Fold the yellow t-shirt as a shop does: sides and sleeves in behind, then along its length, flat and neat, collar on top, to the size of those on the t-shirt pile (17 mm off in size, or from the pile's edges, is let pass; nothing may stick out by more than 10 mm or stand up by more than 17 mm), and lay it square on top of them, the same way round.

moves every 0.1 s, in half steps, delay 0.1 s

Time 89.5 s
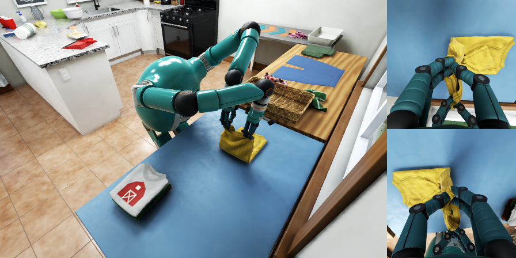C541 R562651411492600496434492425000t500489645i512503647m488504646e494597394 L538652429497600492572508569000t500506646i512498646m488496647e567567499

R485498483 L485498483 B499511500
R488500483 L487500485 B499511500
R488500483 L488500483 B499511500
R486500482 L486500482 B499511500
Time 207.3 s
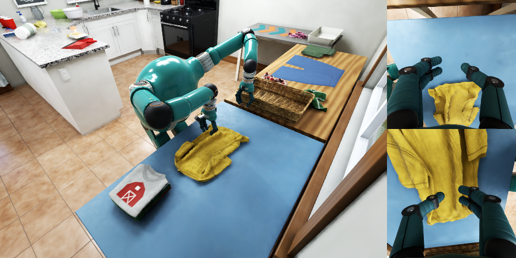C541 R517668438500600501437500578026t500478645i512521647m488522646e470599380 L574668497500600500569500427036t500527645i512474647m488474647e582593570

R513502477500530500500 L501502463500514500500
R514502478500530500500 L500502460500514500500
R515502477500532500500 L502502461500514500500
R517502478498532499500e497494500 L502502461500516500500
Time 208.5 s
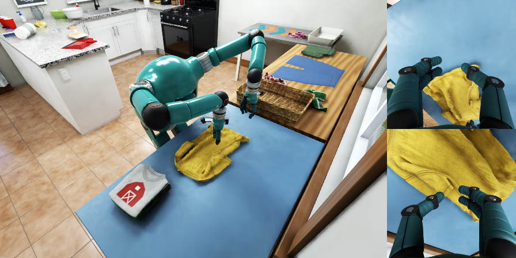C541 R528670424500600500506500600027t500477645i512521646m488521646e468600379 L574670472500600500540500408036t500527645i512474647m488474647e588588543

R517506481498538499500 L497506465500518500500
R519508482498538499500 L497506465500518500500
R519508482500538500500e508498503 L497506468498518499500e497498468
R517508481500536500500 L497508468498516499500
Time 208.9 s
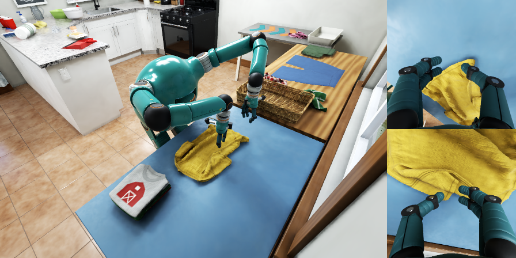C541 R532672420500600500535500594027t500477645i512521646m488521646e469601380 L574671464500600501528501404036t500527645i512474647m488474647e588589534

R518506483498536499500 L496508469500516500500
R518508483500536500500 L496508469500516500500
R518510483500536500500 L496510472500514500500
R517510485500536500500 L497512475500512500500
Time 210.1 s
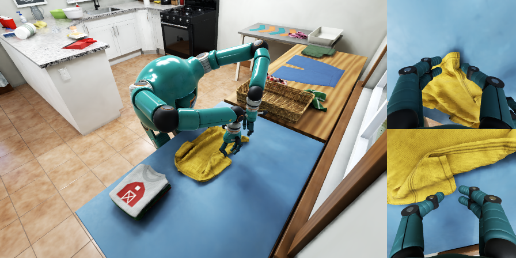C541 R543681411500600500590500544027t500477645i512521646m488521646e476605382 L571681448500600500501500400036t500527645i512474647m488474647e587594517

R512522494498524499500 L495518486500506500500
R511518496500520500500 L494516491500506500500
R507512498500512500500 L498510493
hold
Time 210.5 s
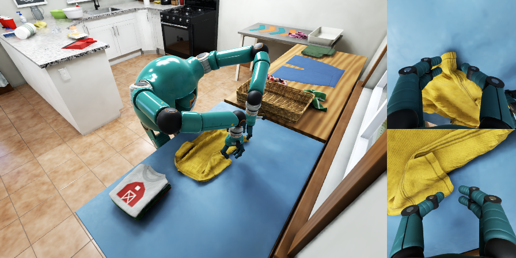C541 R546686410500600500596500528027t500477645i512521646m488521646e478608383 L570685445500600500497500400036t500527645i512474647m488474647e587597513

hold
hold
R500504500 L500506500
R500510500 L500512497
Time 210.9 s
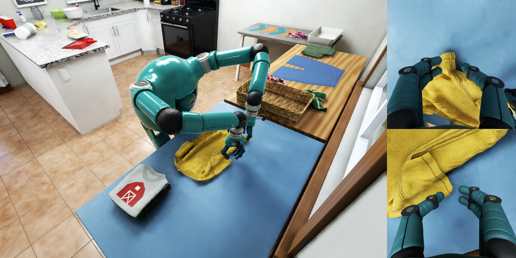C541 R546686410500600500597500526027t500477645i512521646m488521646e479608383 L570685445500600500496500400036t500527645i512474647m488474647e587597512

R500514500500500503500e511502506 L500516497503500500500
R500514500499500504500 L500516497e495502486
R500514500 L500518497503500500500
R500516500499500502500 L499516494
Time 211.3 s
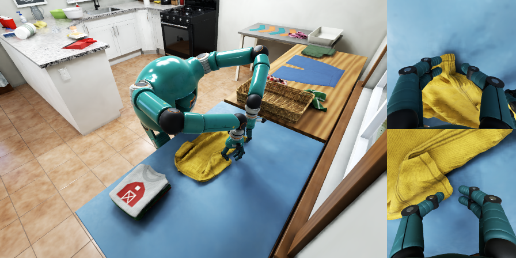C541 R546689410498600499597502526027t500477645i512521646m488521646e480609384 L570689444500600501496501400036t500527645i512474647m488474647e587598510

R500518500499500504500 L499520494503500500500
R503516500 L501518496
R500512500 L500516497
R500510500499500502500 L500512497500500500500
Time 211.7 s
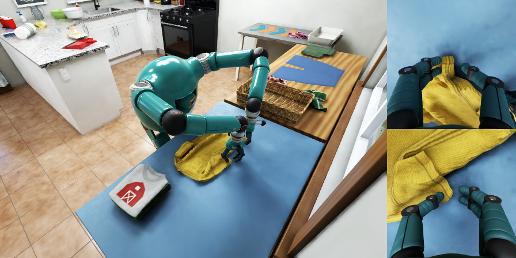C541 R546693410496600499597504526027t500477645i512521646m488521646e482611385 L570693443500600503496503400036t500527645i512474647m488474647e586600508

R500506500 L500508497
R500504500
hold
hold
R497502498t500504500i500496500m500496500 L500500503t500495500i500505500m500505500
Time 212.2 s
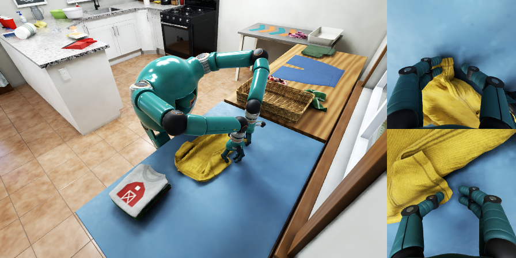C541 R546694410495600499596505526027t500477645i512521646m488521646e482611385 L570694443500600503496503400036t500527645i512474647m488474647e586601507

R494500498 L499502504
R491500498500500500500m500496500 L500502507t500495500i500505500m500505500
R493500500501500498500t500504500i500496500m500496500 Lt500495500i500505500m500505500
R494500498t500504500i500496500m500496500 L501500506t500495500i500505500m500505500
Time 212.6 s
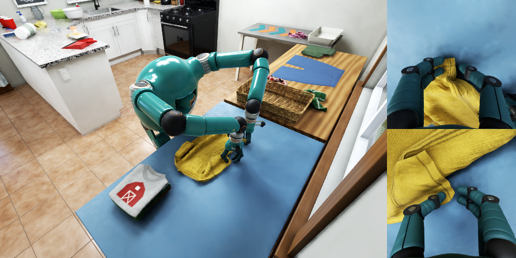C541 R545694410496600499596505526019t500481645i512518646m488518646e481611384 L570694444500600503496503400027t500522645i512478647m488479646e587601507

R494500498i500496500m500496500 L501500506t500495500i500505500m500505500
R494500498501500498500t500504500i500496500m500496500 L501500506t500495500i500505500m500505500
R494500498t500504500i500496500m500496500 L501500506t500495500i500505500m500505500
R493498500i500496500m500496500 L500500507t500495500i500505500m500505500
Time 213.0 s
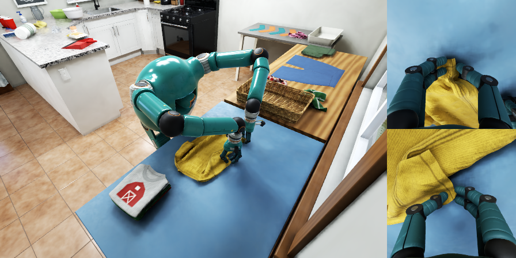C541 R544694409497600499597503526011t500486645i512513646m488513646e480611383 L570694445500600503496503400015t500517645i512484647m488484647e587601508

R493498500500500497500t500504500i500496500m500496500 Lt500495500i500506500m500505500
Ri500496500m500496500 L501500506t500495500i500506500m500505500
Rt500504500i500496500m500495500 L501500506t500495500i500506500m500505500
Rt500504500i500496500m500495500 Lt500495500i500506500m500505500
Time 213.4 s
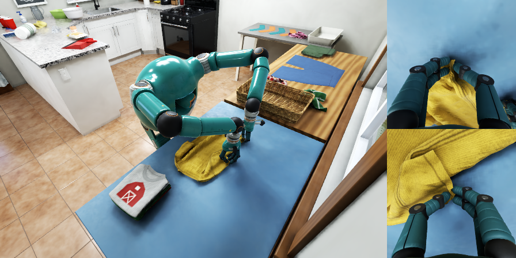C541 R542693409498600499597502526002t500490645i512509646m488509646e478611382 L570694446500600503496503400004t500511645i512490647m488489647e587601509

Ri500495500m500495500 L500500503t500495500i500506500m500505500
R500500500501500498500t500504500i500495500m500495500 Lt500495500i500506500m500505500
Rt500504500i500495500m500495500 L500500500t500494500i500507499m500506500
Rt500505500i500494500 Lt500495499m500506499
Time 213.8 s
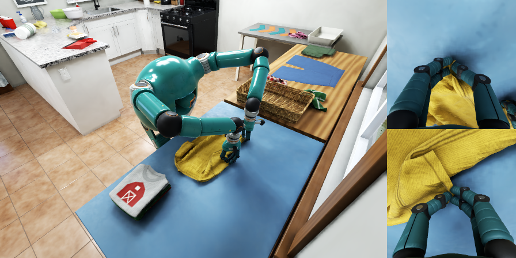C541 R543693409499600500597501526000t500492646i512506647m488504647e478611382 L570694447500600503496503400000t500508647i512494648m488493647e587601510

Rt500506500i500494499 Lt500493497i500507497m500506498
Rt500506497i500493497m500495498 Lt500482491i500516493m500514494
Rt500517491i500485492m500487494 Lt500474485i500522488m500521489
Rt500525485i500477488m500481490 Lt500472483i500524487m500523488
Rt500527483i500475487m500481489
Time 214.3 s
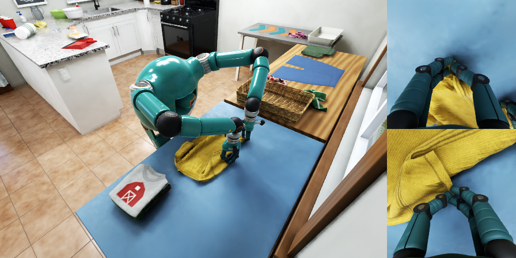C541 R543693409499600500597501526000t500494646i512506648m488499646e477611382 L570694447500600503496503400000t500507647i512496648m488494648e587601510

R500502500 Lm500522488
hold
R500502497
hold
R500502500
R500502500
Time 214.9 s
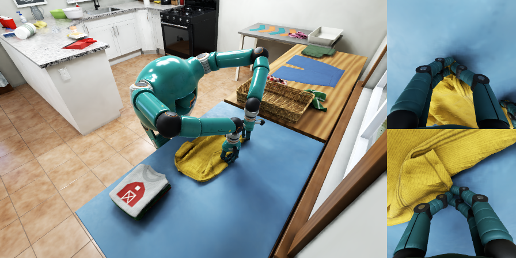C541 R542693409499600500597501526000t500495646i512505648m488497645e477611382 L570694447500600503496503400000t500506647i512496648m488494648e587601510

R501500498500502500500 L503498500500496500500
R505494494500504500500 L506494499500490500500
R509488492498506499500 L511490499500484500500
R510484490500508497500 L514486498498480499500
R511482489501510498500 L517484498497476500500
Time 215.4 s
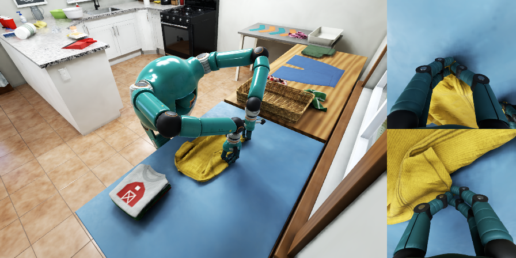C541 R543692408499600500597501523000t500495646i512505648m488497645e477610382 L571693447500600503503503400000t500506647i512496648m488494648e587600510

R511480486500510500500 L518482499497476500500
R513482487500510500500 L518482499497476500500
R511482489500510500500 L516484499498476499500
R510484487500508500500 L514486498498478499500
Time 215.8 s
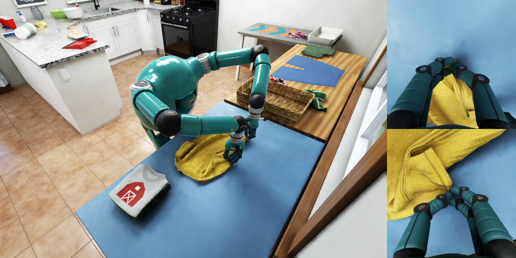C541 R546688405500600500599500516000t500495646i512505648m488497645e478609382 L575689446500600501520501402000t500506646i512496648m488495648e588599513

R509486489498508499500 L513486500498482499500
R508490493 L510490500497488500500
R504496498500502500500 L506496499500494500500
R500500500
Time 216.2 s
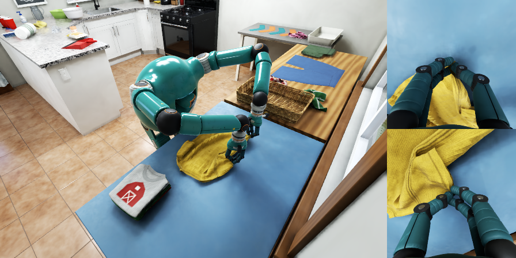C541 R548685403500600500599500510000t500495646i512505648m488497645e478608383 L577686446500600500533500406000t500506646i512496648m488495648e588597515

L498500499500500500500
L500500500
hold
hold
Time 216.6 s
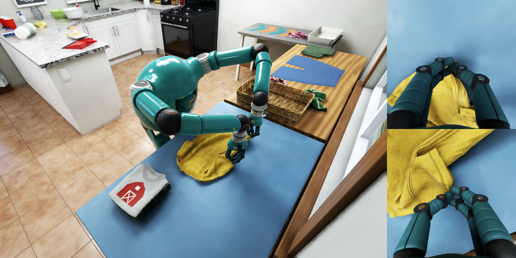C541 R548685403500600500599500510000t500495646i512505648m488497645e478608383 L577686446500600500534500406000t500506646i512496648m488495648e588597515

R501500498
R503496492500506500500e499492502 L504498498500496500500
R507494485500510500500e500490503 L507496498500490500500
R511492479500514500500 L511496496500488500500
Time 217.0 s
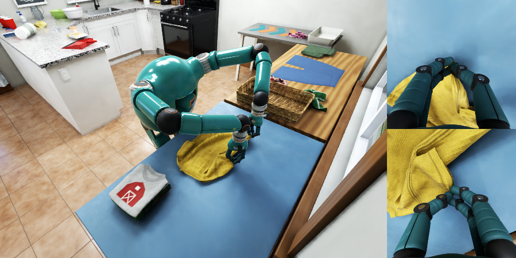C541 R548685402500600500600500508000t500495646i512506648m488497645e478608383 L578686446500600500536500407000t500506646i512496648m488495648e588597515

R511492476500516500500 L511496496500486500500
R512490474500516500500 L514494495500484500500e495490494
R512492471500516500500 L515496494500484500500e496494495
R512494471500518500500 L515496494500484500500
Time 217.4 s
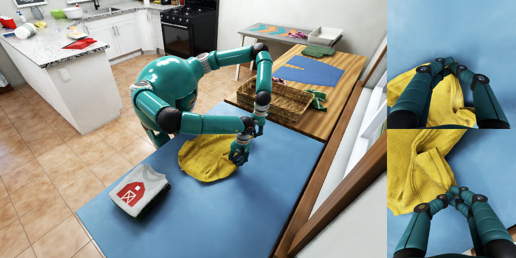C541 R551683397500600500600500496000t500496645i512505648m488497645e479607383 L581685445500600500546500411000t500506646i512496648m488495648e588596514

R513496470498520499500t500524485 L516498495500482500500
R516496467498520499500 L518496493500482500500
R516498467500520500500 L518500493500482500500
R516498467500522500500 L518500493500480500500
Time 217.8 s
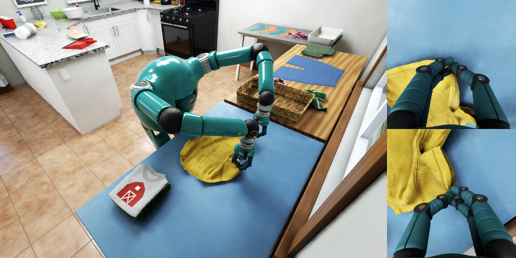C541 R554682390500600500598500482000t500496645i512505648m488497645e480608384 L584685443500600500557500418000t500506646i512497648m488495648e587597513

R514500465498522499500 L519500492500480500500
R515502464497520498500t500524485 L519500492500482500500
R515502464498518496500 L517500491500484500500t500473483
R515504464498516496500 L517502491500486500500
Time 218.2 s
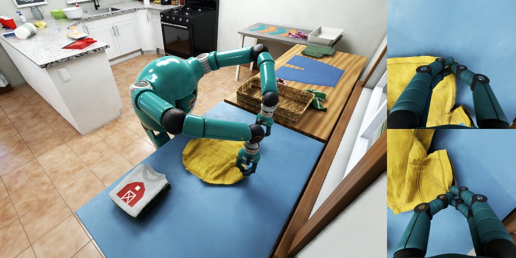C541 R557682382501600499594499467000t500496645i512504648m488497645e483610385 L588685442500600500568500427000t500506646i512497648m488495648e587598512

R515506464498516496500 L519504492500488500500
R514510465496516495500 L520506493498490499500
R514510465496516495500e514506508 L518506493498490499500
R514512468498516496500 L518506493500490500500
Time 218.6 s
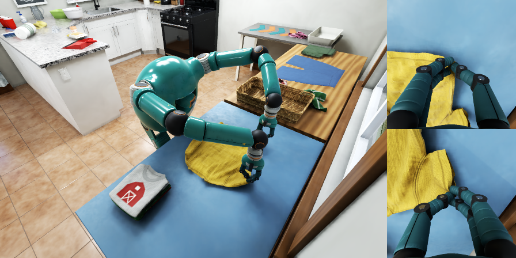C541 R561684374504600497589495454000t500497645i512504648m488497645e485613387 L593686440500600500575500433000t500506646i512497648m488495648e587599510

R513510470498514496500 L516508492500490500500
R512514471498514496500 L516510492500492500500
R512512471498514496500 L515508494500492500500
R511512476497512498500 L512506494500492500500
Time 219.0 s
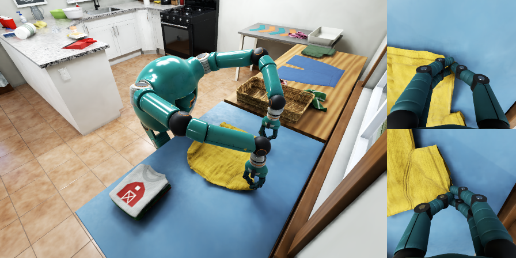C541 R563686368506600496584493446000t500497645i512504648m488497645e488616389 L596687438500600500578500438000t500506646i512497648m488495648e587601509

R509510479497510498500 L512506494501494498500
R505506486t500518488i500487492
R501502496500502500500m500485491 L503502500500498500500
R500500500
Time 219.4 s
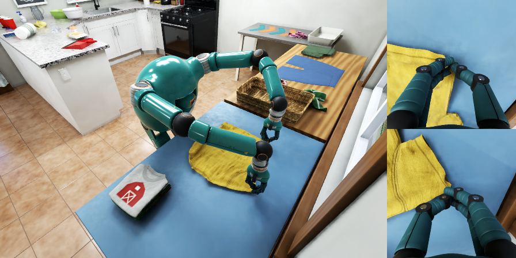C541 R565688364507600495580491441000t500501643i512494644m488496645e490619391 L597688437500600500581500441000t500506646i512497648m488495648e587602507

Rt500494503i500510503m500508502
hold
hold
hold
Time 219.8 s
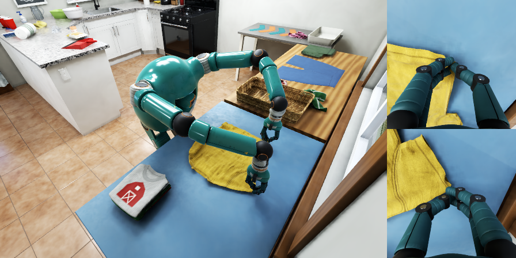C541 R565688364507600495580491441000t500500643i512498644m488501645e491619391 L598688437500600500581500441000t500506646i512497648m488495648e587602507

Rt500495502
hold
Rt500493502i500507503m500504502
hold
Rt500493502
Rt500493502
Ri500508503m500505502
Rt500494502
Rt500494502
Rt500494501
Ri500509503
hold
Rt500493501m500506502
R500500503t500489502i500514505m500511503
R502500507502502501500t500478503i500522505m500522504
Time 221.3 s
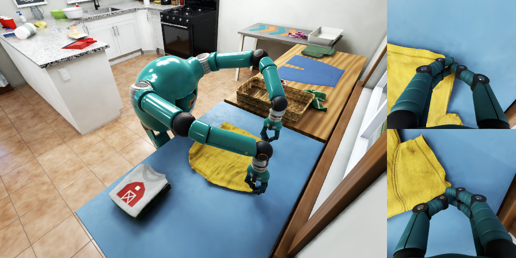C541 R565688364507600495580491441000t500499641i512497643m488500644e490619391 L598688437500600500581500441000t500506646i512497648m488495648e587602507

R503500510503502502500t500472504i500527505m500527504
R503500512503502502500t500472503i500532504m500524501
R502502514502504501500t500485501i500519501m500513500
R500502513500504503500t500494500i500510500m500506499
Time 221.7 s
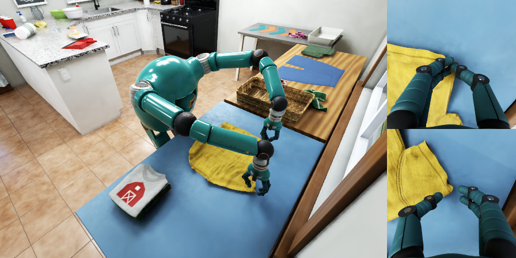C541 R565688367505600496579493440036t500472644i512524648m488526648e492619392 L598688437500600500581500441000t500506646i512497648m488495648e587602507

R500502510502504504500t500500501i500503499m500501499
R503502510503504502500i500499499m500499499
R502502507503504502500
R501502506502504504500t500502501m500499500
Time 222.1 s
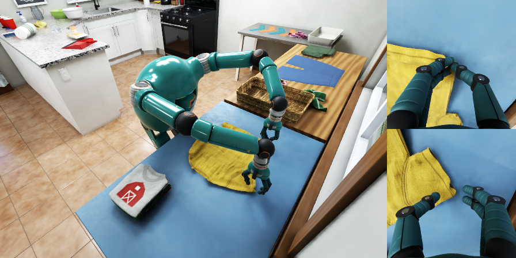C541 R565688369503600498578496437042t500469645i512529647m488529647e493619393 L598688437500600500581500441000t500506646i512497648m488495648e587602507

R499504504502502504500t500502500i500499500m500499500
R499506502
R500510500502502501500t500501500i500498500m500499500
R500512500
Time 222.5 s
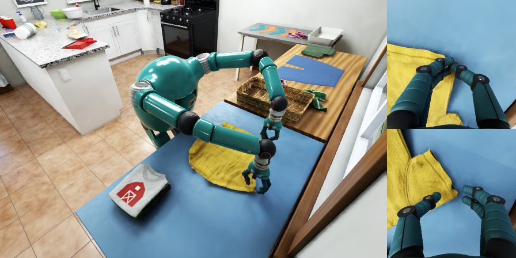C541 R565689370501600499577498436040t500471645i512528647m488528647e495621395 L598688437500600500581500441000t500506646i512497648m488495648e587602507

R499514502502500501500
R500514500t500501500i500499499m500499499
R500514500
R500512500
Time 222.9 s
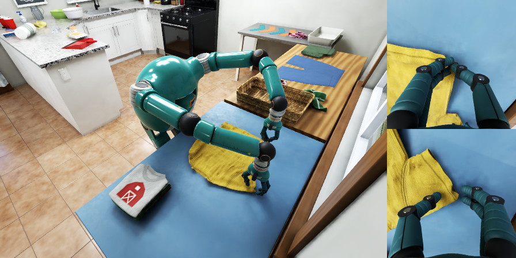C541 R565692370500600500576500435038t500472645i512527647m488527647e496623396 L598688437500600500581500441000t500506646i512497648m488495648e587602507

hold
hold
hold
R499502502t500504500i500496500m500496500
R498504503
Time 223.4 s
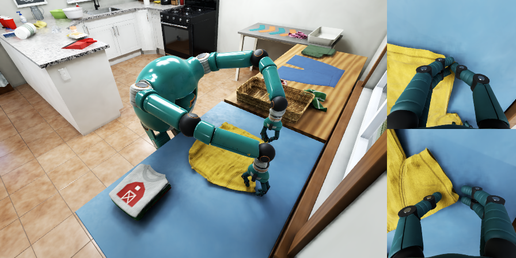C541 R565694370500600500576500435037t500472645i512526646m488526646e496624397 L598688437500600500581500441000t500506646i512497648m488495648e587602507

R495502504t500504500i500496500
R495502504t500504500i500496500m500496500
R495502504t500504500i500496500m500496500
R495502504t500504500i500496500
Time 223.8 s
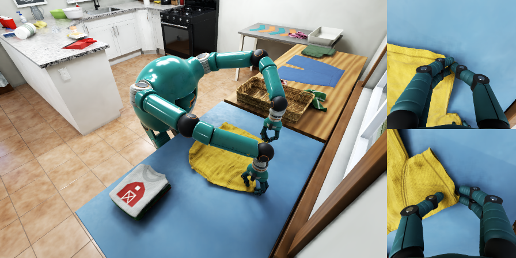C541 R564694370500600500576499436028t500477645i512522646m488523646e494623395 L598688437500600500581500441000t500506646i512497648m488495648e587602507

R495502504t500504500i500496500m500496500
R495502504t500503501i500496501m500496501
R495502504t500503501i500496501
R496502505t500503501i500495500m500496500
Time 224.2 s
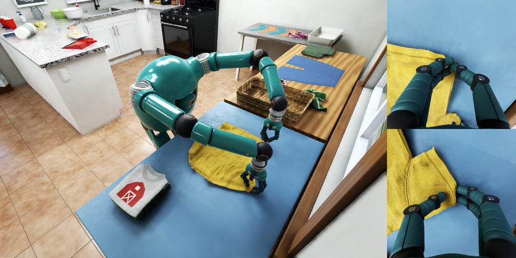C541 R563694371500600500576500435019t500482645i512518646m488518646e492622393 L598688437500600500581500441000t500506646i512497648m488495648e587602507

R495502504t500504501i500494500m500494500
R495502504t500504501i500494500m500494500
R495504504t500504501i500494500m500495500
R498504503t500505500i500494499m500494499
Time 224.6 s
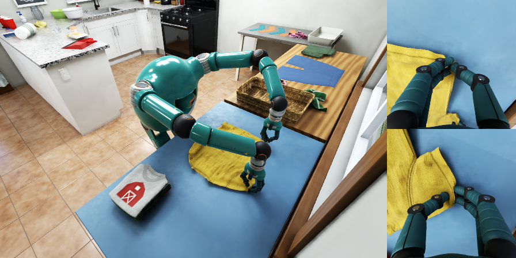C541 R562694372500600500576499435008t500487645i512512647m488513647e491621391 L598688437500600500581500441000t500506646i512497648m488495648e587602507

R499504502t500505500i500494499m500494499
Rt500505500i500494500m500494500
Rt500505500i500495500m500495500
Rt500500499i500494500m500494500
